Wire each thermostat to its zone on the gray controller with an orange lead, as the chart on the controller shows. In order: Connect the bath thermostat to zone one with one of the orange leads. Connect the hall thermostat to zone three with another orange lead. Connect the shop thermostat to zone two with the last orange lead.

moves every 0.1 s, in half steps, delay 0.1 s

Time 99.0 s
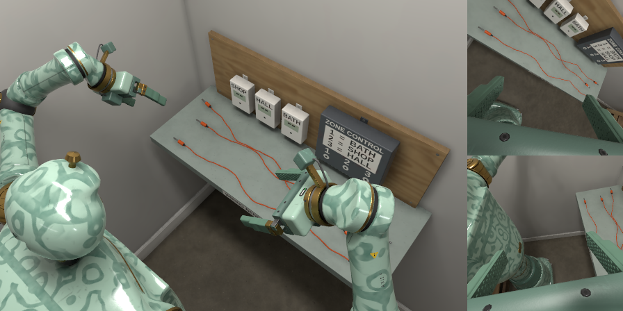C553 R501666346433558547558502581110e541693281 L430685433550584523583462460110e345679432

hold
B501500500
B504500500
R500500500 L500500500 B509500499
B514500498
B518500498
B521500498
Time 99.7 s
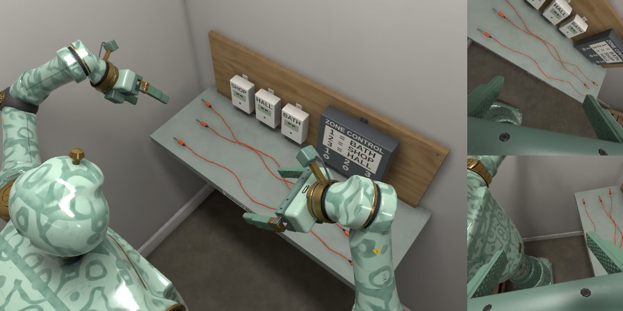C553 R504666349434558547559502581110e544693285 L433685436550584523583462459110e349679436

B524501498
B526501497
B528500497
B529500497
B530500497
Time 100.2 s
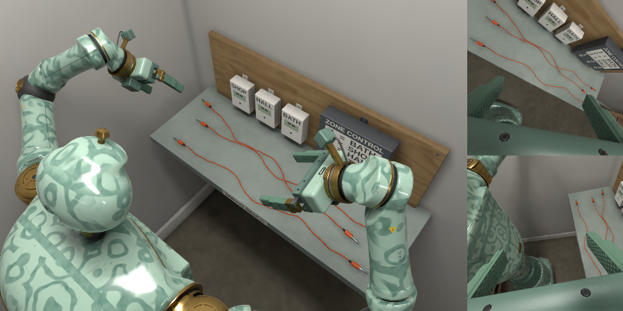C553 R512666358434558547559502580110e550693292 L442685445550584522583462459110e356679445

B530501497
R498498500 B528501497
B527501497
B524500497
B522500498
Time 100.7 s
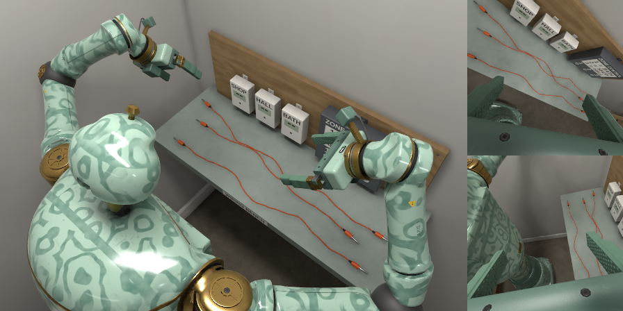C553 R522666368435558548560502580110e560693302 L453685456550584522582462458110e367679457

B518500498
B514500499
B509500499
B505500500
hold
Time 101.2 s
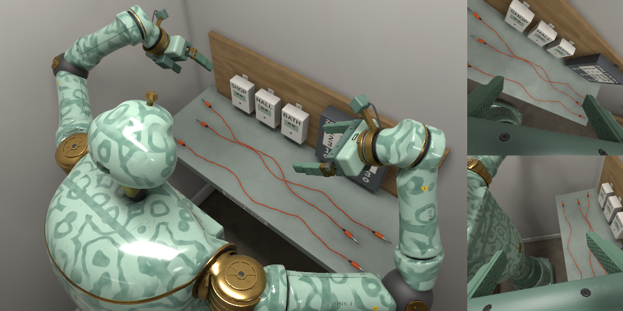C553 R528666375435558548561502579110e565693308 L460685463550584521582462457110e374679465

hold
hold
hold
R502502499 L501500502
R516514491496502499500 L506506512504502501500
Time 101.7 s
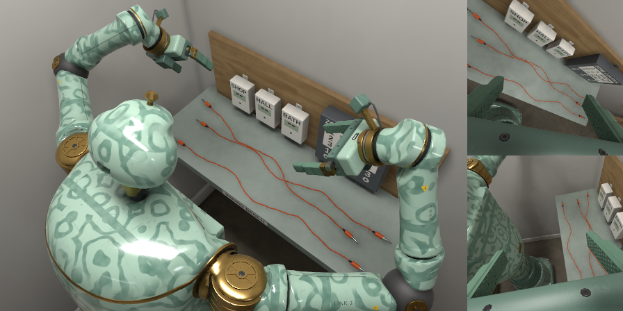C553 R528666374435558549561502579110e566693308 L460685463550584521582462457110e374679464

R535530483491504496500 L509512523508506500500
R555552474487506495500 L516522537513510499500
R569568467483508494500 L519530550515512499500
R573574459485510494500 L520534554515512499500
R570578457486510497500 L518534555515512497500
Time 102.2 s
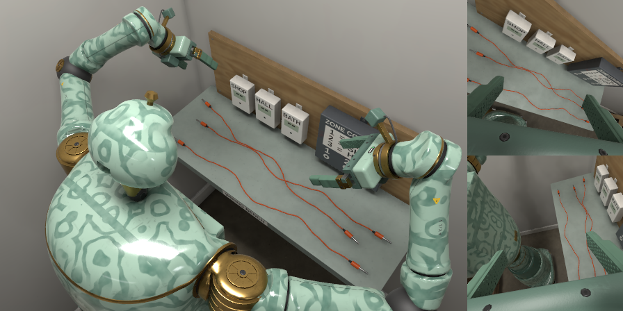C553 R538676370439564546564507577110e564694297 L463689470552582524579465449110e375684465

R564582455490512500500 L516538555517510498500
R561584457492514500492 L512540554517508498493
R558586462496518501500 L511542552515508497500
R552588469499522504492 L509542551513506497495
R550592479505526505500 L507546551511504496500
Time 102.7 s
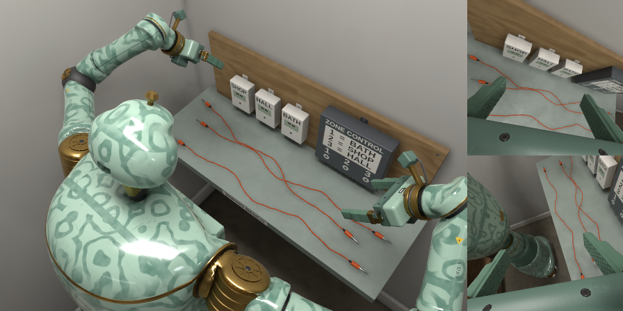C553 R555697359444568547572512568102e558694276 L467699485555578530573472438103e374693464

R548590487507532506494 L503546548513504497494
R540580495509536504500 L501548548513504497500
R533568501510538502494 L499550547511502496494
R529554500508538502500 L498552545509500496500
R525546498506540501494 L498554543511500496495
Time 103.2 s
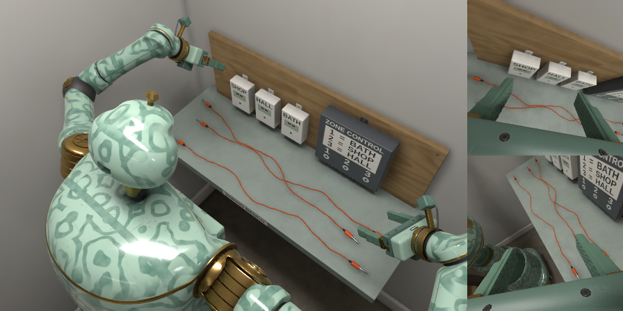C553 R566719356457562565588512547082e549679261 L468712497559573535570477433086e372701462

R520538494504540499500 L497552540511500496500
R514532491503540497495 L495552540511498498494
R513526489501540496500 L491554539509496498500
R511522488499540496495 L491556537509496496494
R511522488497540495500 L489556537509494496500
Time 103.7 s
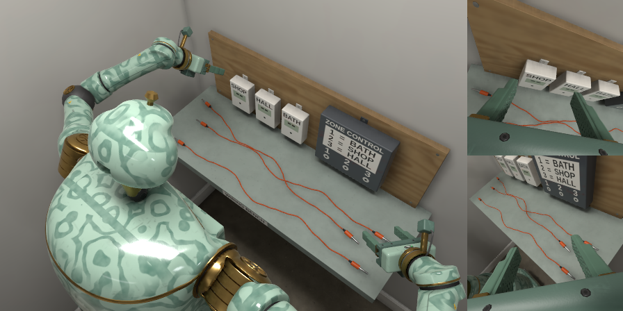C553 R571729355483560578598510514071e543668257 L467726508560568542570481431075e369707460

R511522488497538495495 L489556537509494496494
R512522491497538495500 L488556534509494496500
R512524491499538496495 L488558534509492496494
R514530493499540496500 L486558534509490498500
R515534495499540494494 L486558532509488498494
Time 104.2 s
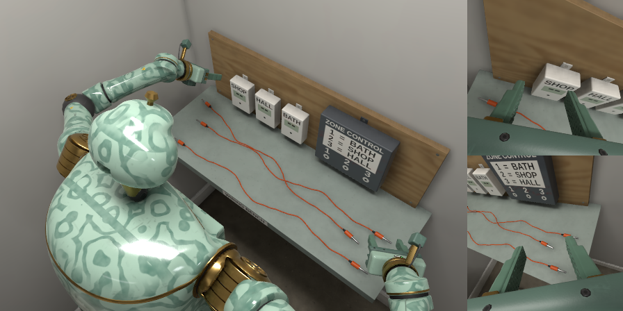C553 R574735352513562578598507479056e539661256 L465741518560562550573484434057e368713457

R516542502501538494500 L487558530509486498500
R515548506503538495494 L487560530509486498493
R514554509505538495500 L485560529509484498500
R510556511507538496497 L485560529509480498496
R507560514507538496500 L485558527509478498500
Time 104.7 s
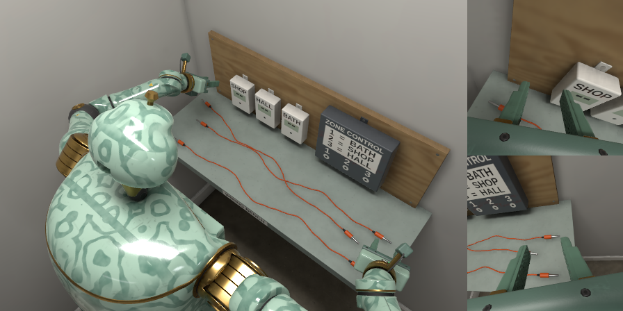C553 R578746353541559570585504447044e546666262 L461757526554557562580487442044e370721454

R504560519507538496500 L488554526507476497500
R500558525507538496500 L489548522506476499500
R500554529507538497500 L490542518504476501500
R497550532505538497500 L490536516504476501500
R494548536502538499500 L491532514504474501500
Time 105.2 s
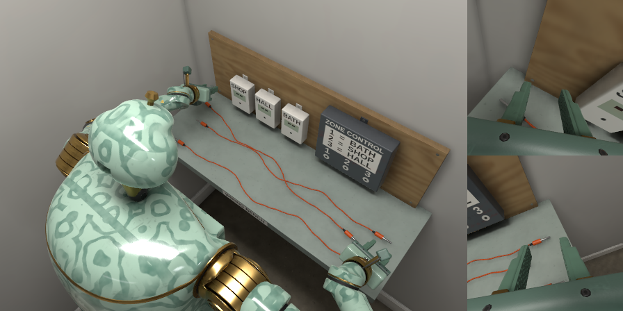C553 R579762358564553555562506422041e548701263 L458770533541553574590489458040e378733449

R493544537502538500500 L491528512501474502500
R493540537502538500500 L492526508501476502500
R491534537500538500500e458608583 L492522508500476502500
R489530537500538502500 L492520506500476502500
R489528539499538504500 L493518504499476504500
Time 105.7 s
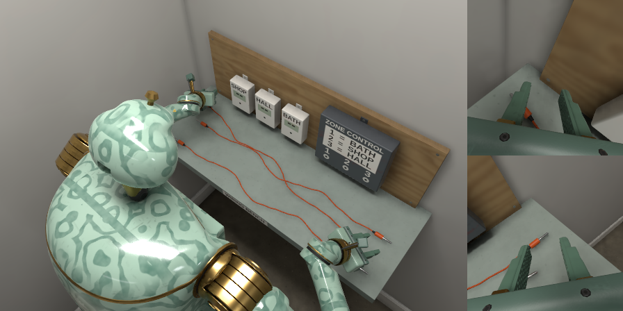C553 R578773367579553531531508405041e539736279 L456778536523552582597491479040e388740445

R489526537499538504500 L493516503499476504500
R488520534499538504500 L491514502497476503500
R486518532499540504500 L491512502497474503500
R485516531499538506500 L492510500495476503500
R483516531497536505500 L492510498495476503500
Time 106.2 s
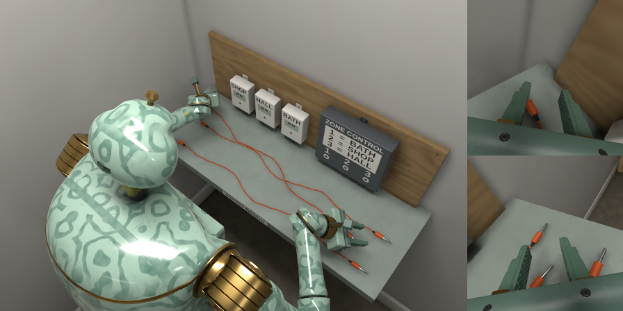C553 R575780376583556501496507400041e525754304 L454782537503554584600494501040e399743443

R483514529496536507500 L490510498495476505500
R483510529498538508500 L491510496495476505500
R481508528498538508500 L489508495495478505500
R480508526496536507500 L489506493495478505500
R481506520499528506500 L491506494495482503500
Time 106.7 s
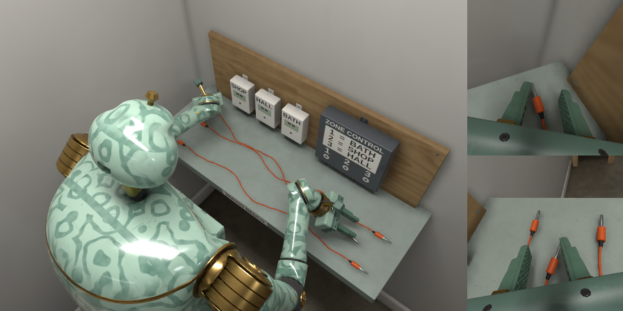C553 R571785383574561472462503407041e512757330 L452785536484558580598498522040e409743442

R486504515499520504500 L493504494496486501500
R492502506499512504500
hold
hold
hold
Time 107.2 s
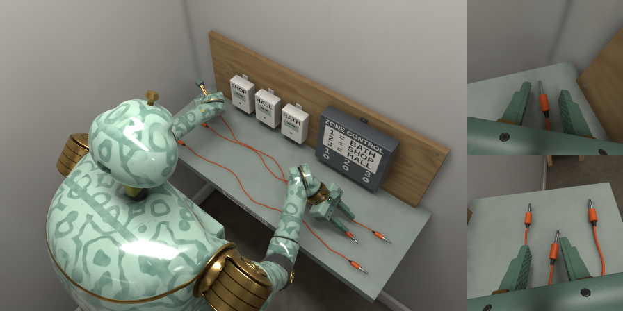C553 R568786387566563459447499415041e508754342 L450786536475560576595500531040e414742442

hold
R504514493 L504514501
R506530485500502500500 L508528502
R506540483 L508534502
R505540489 L506530501
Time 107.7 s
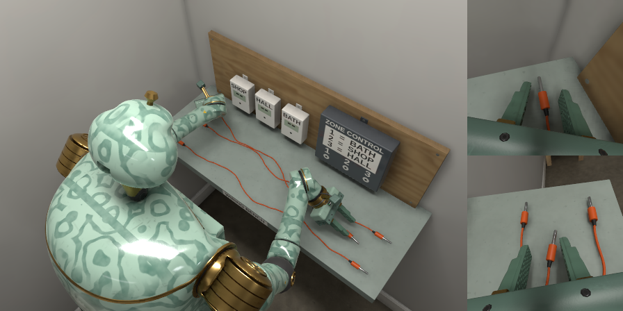C553 R568790385565563459447499415041e508754341 L451790536475560576595500531040e416741442

R502534492 L504526501
R501524494 L502518499
R500516498 L502512499
R500512500 L500510498
L500506500
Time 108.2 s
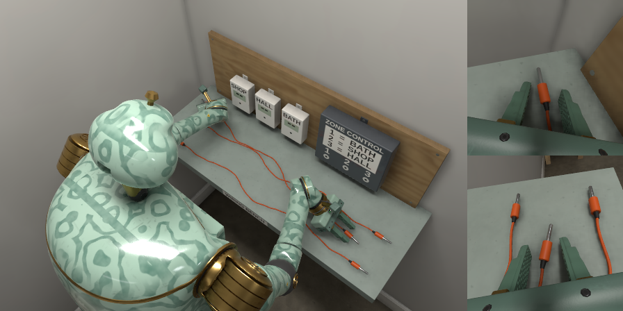C553 R569797383565563459447500415041e509755339 L452795536475559577595500532039e420739443

hold
hold
R498506500502500500460 L500506500498500500460
hold
hold
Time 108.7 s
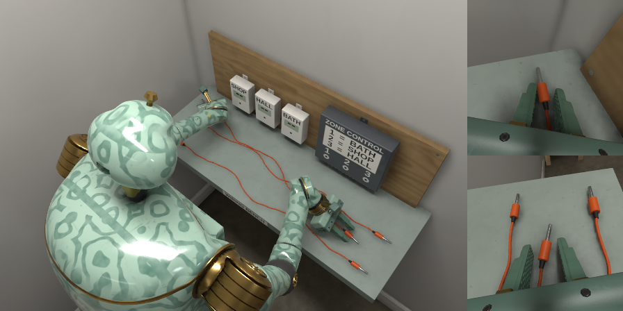C553 R568797382566563458447499415019e509754339 L452795536475559577595500531013e421738443

hold
hold
hold
R502482511502496500500 L502486490
R500460518502490500500 L505464477498504500500
R495446521502478499500 L509440463500512498500
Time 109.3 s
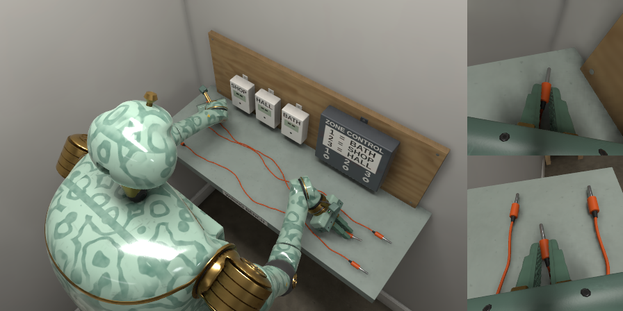C553 R569796384566563459448500415012e509755339 L453794535475560576595500531013e420740442

R491448522505468497500e514508464 L516430450503522495500
R488454526505464497500e521506462 L526434440503528495500
R488460532505462497500 L540446435503528495500
R485468538505462497500 L552464434501528494500
R482472541504464499500 L559476432501530494500
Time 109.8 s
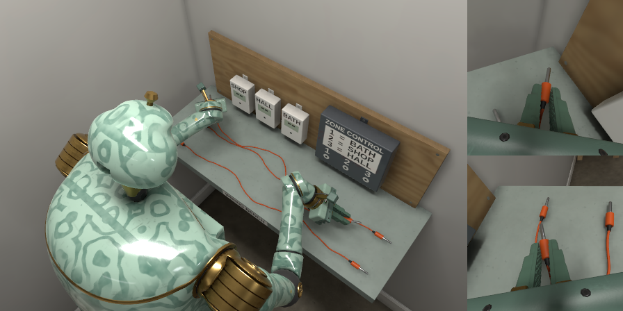C553 R567784391575563481472504404012e512756332 L459779522492559580599496512013e404749435

R477478544504464499500 L566488429499532494500
R477482546506462499500 L567494431499530494500e493514476
R477490548506462499500 L570498430499530494500
R477494548506462501500 L570498430499530494500
R475498547506462501500 L567500431499532494500
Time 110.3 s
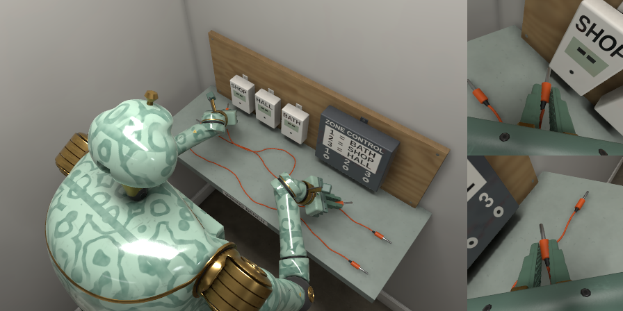C553 R561778404577562512509509401012e521754326 L477776502519559578598491483013e401753428

R475498547506462501500 L567500431497532493500
R475500547506464501500 L568500430497530493500
R475500547505462503500 L570498428497530495500
R475500547505462503500 L570498430497532495500
R475500547503462503500 L569498432497532493500
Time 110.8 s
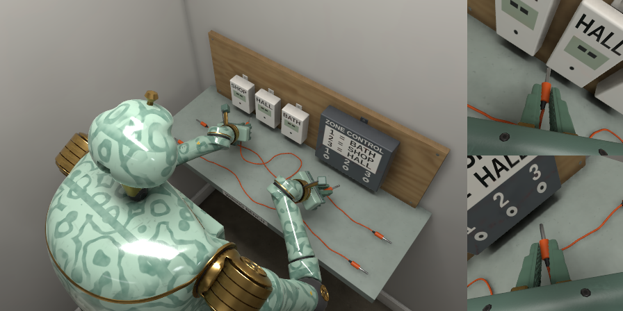C553 R554778417567562540541514410012e529750324 L495776484543559569589486457013e403754427

R477500548503464503500 L569500432497532493500
R480502549505464503500 L571502434497530495500
R481504553505462505500 L570504446497526497500e533496499
R486506552503464505500 L564506462497520497500
R495506548501476502500 L553506477497512497500
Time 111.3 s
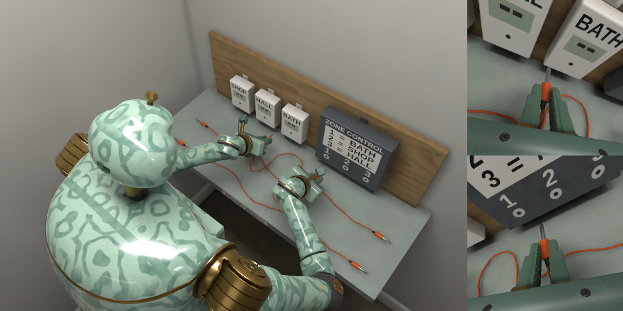C553 R549779429550562560565518426012e536745326 L512777469560558555576481438013e408753427

R501506541 L539506493
R500504525 L521504499
R500500508
hold
hold
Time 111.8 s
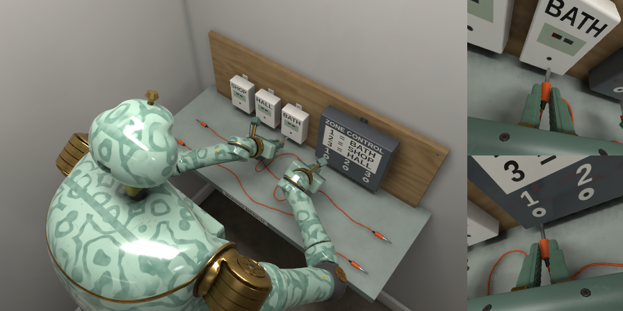C553 R548780437543562566572520434012e537742331 L520779467563558551572480434013e414752427

R507498506 L503500507
R511496513 L509502514
R515494516 L512500517
R513496513 L511500515
R513498513 L511500513
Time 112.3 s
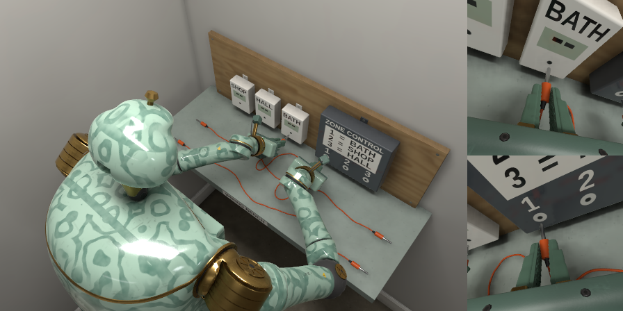C553 R550780439543562565572520434012e538741333 L522779469563558551572480434013e416751428

R511500513 L511498513
R513498515 L513498515
R517498516 L514500518
R518498519 L516500518
R518498519 L518498519
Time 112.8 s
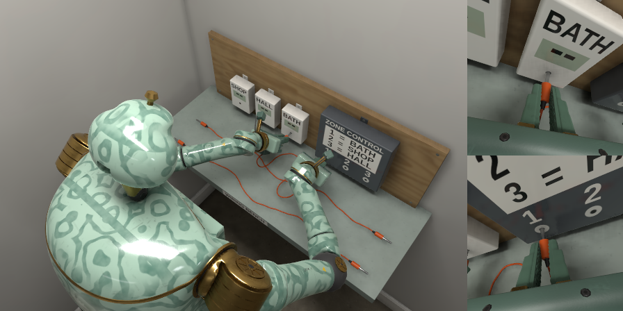C553 R554780443543562566572520434012e538739336 L525779473563559551573480434013e419749430

R522498521 L523498524
R523498524 L523500526
R525498526 L526500531
R525498526 L526500529
R522496520 L521500523
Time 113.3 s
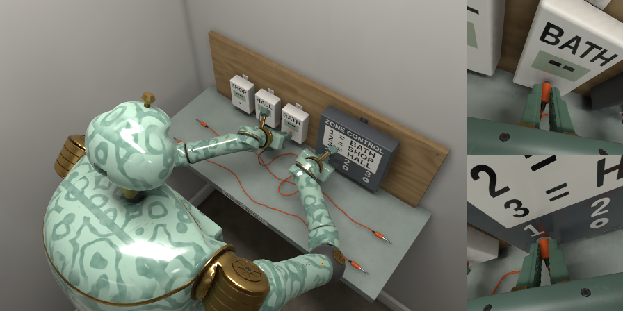C553 R557780447542563565572520434012e538736341 L528779476562559551573480434012e424746432

L516500518
R514498511 L510500511
R506506508500500500500 L506506508500500502500 B500500500
hold
L506508508500500500500
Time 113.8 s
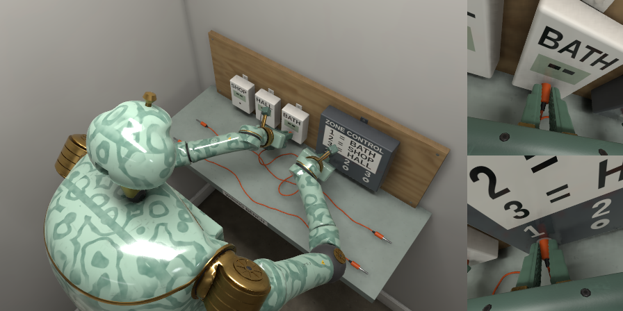C553 R557780447542564565572520434012e538736341 L529779476562560550573480435012e424745432

hold
hold
R507506506
R505506505 L505506505
hold
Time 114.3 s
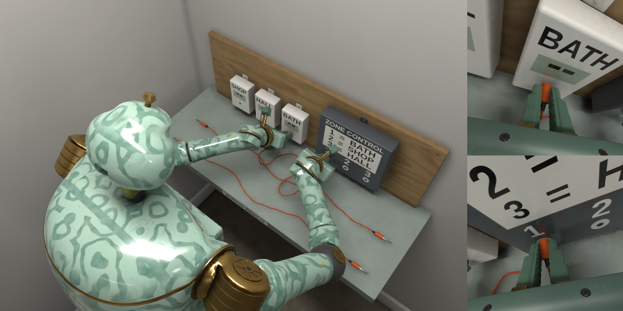C553 R557780447542564565573520434012e538736341 L529779476562560551573480435012e424745432

hold
R505506505500500502528 L505508505500500500528
hold
hold
hold
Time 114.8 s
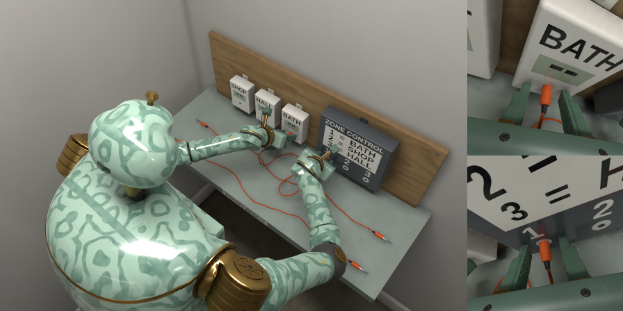C553 R557781447541564565572520434040e538736341 L529780477562560551573480435040e425745432

R499498498 L499496498
R492486490 L492482492
R484470480498502500500 L479466483500498500500
R480452462499510498500 L460450478500490500500
R484446447499520496500 L441446482501480502500
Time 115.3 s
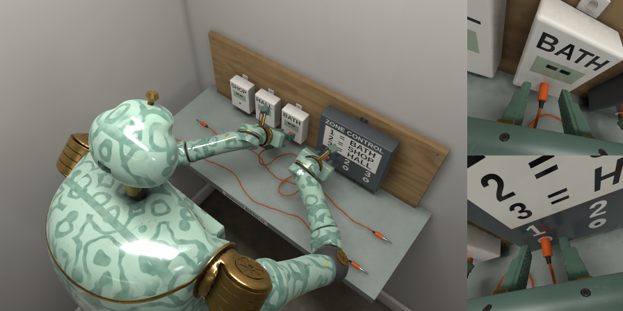C553 R555776445542564564572520433040e539737339 L527775475561560551574480435040e423746432

R505460435499530496500 L425462503503470505500
R526482430497536495500 L416484528505464505500
R541496429495538495500 L410498541505462505500
R545500428495538495500 L408500544503462505500
R548502427497538495500 L410502545503462507500
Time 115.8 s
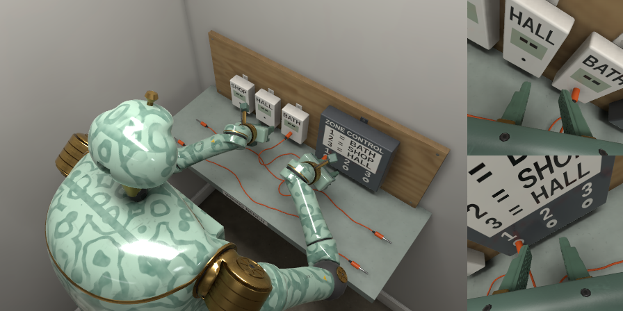C553 R560770428560564548551515416040e537741332 L507769479543560567589484457040e414752427

R548502427497538495500 L410502543503462507500
R545502428495538497500 L410502543503460507500
R545502428493538496500 L408502542503460507500
R545502428495538497500 L410504543503462507500
R545504428495538497500 L408504542500462508500
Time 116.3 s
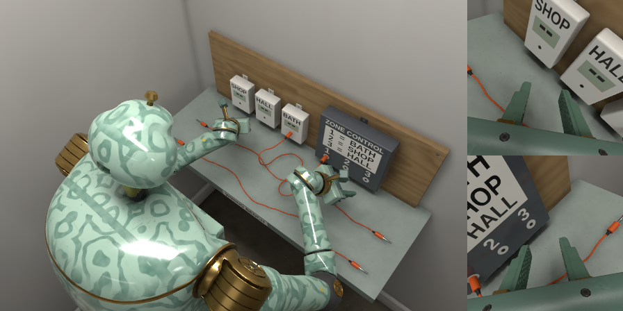C553 R572770409574563523522510403040e534746326 L484769489516560578599489489040e410755423

R545508430495538497500 L410506543500462508500
R544514432492538498500 L412510543500462508500
R544526434492538498500 L414522544501462506500
R545536441494538499500 L420532543499462506500
R541546448494538499500 L426546542498462508500
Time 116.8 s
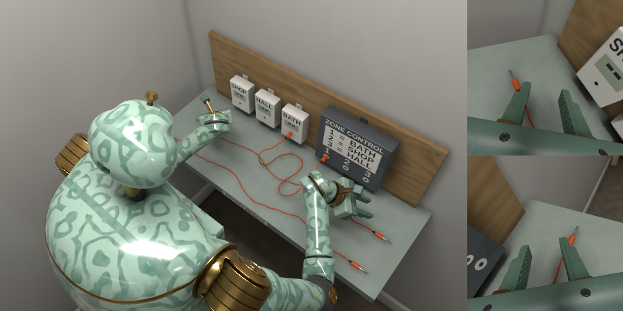C553 R583774392578562494489504401040e531749325 L461772501486561578598495521040e408756422

R538552453494536501500 L437554541498462508500
R533554465494530501500 L451556536499470506500
R526548475496522499500 L465548527500480502500
R514528485498512500500 L480528516500490500500
L493510504
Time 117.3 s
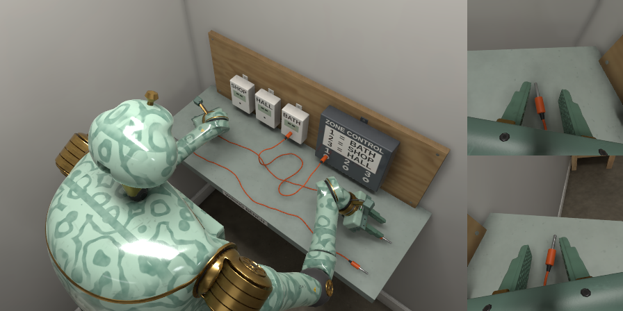C553 R592788382574561470463500407040e529748330 L448785511463560571589499546040e411754425

R499500498
hold
R500500500
hold
R500508500 L501510496
R500526502 L506528493
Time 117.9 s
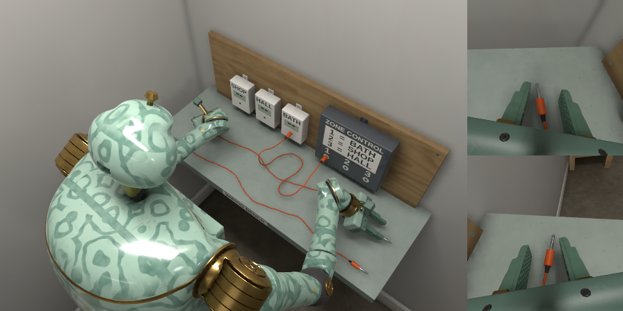C553 R592788381573561470463500407040e529748330 L448786511463560571589499546040e411754425

R500538502 L508540494
R500538502 L507540496
R500528500 L503532497
R500520500 L500522498
R500510498 L500512500
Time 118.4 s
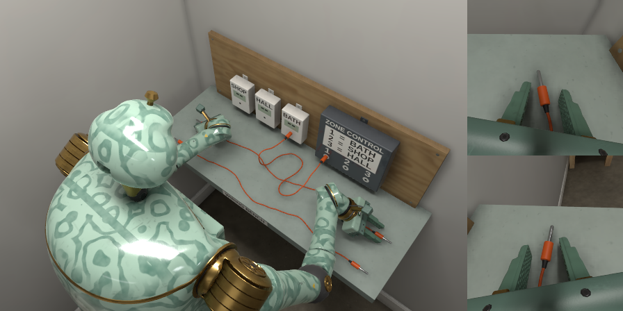C553 R592796382573561470463500407040e529748332 L449795509463560571588499547040e413753425

R498504500
hold
L500506500498500500500
R500504500502498500460 L500506500498500500460
hold
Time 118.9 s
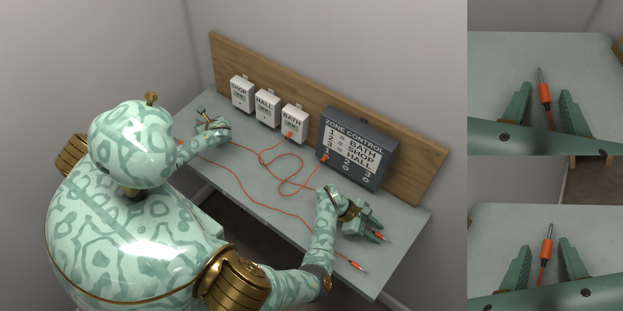C553 R592797382574561470463500407039e529748333 L449795509463560571588500547040e413753425

hold
R502504500500500502500
hold
hold
R499484506502494500500 L508482500500506500500
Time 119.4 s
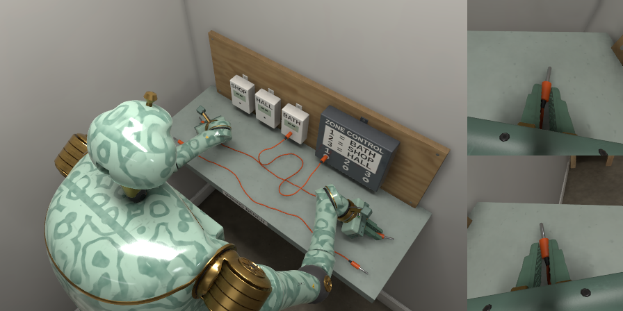C553 R592797382574561471463500407012e529748332 L449795509463560571588500547012e413753425

R498464510500488500500 L519458496500512498500
R495452511500476500500 L527442492500524498500
R491456512500466500500e526496451 L530444486500534500500
R491462514500462500500 L535452483500538500500
R489464520500462500500 L541460481500540500500
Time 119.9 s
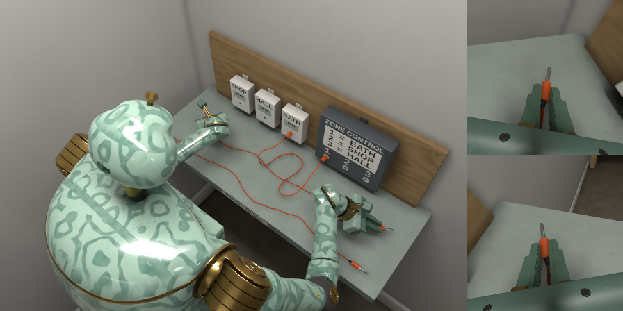C553 R590787385578561489486500401012e533748322 L456783507480560577597500525012e406755424

R486468524500462500500 L548468478500540498500
R484472525500460500500 L551476473500540498500
R482478527500460500500 L554484471500540498500
R479482530500460500500 L554490470500540498500
R476486533500460500500 L556496470500542498500
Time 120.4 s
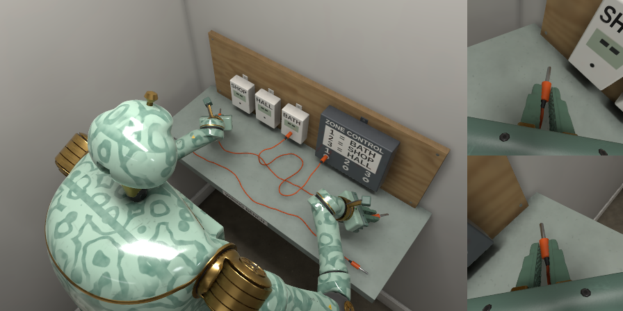C553 R587780391578561514517500402012e539744314 L468778500506560580600499493012e400755426

R476490533502462500500 L554498470500542500500
R476496533502462500500 L554500470500540500500
R476500533500460500500 L557498468499540498500
R475500535500460500500 L556500470499542498500
R477502538500460500500 L556500472500542498500
